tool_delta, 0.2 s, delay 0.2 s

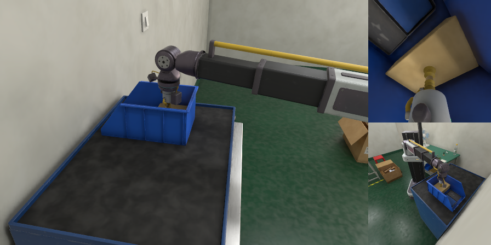R -41 458 847, 0 100 0, 58 0 82, 40. Camera 510, 1 50 87, 100 -2 0

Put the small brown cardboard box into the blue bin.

R500500464502507500500
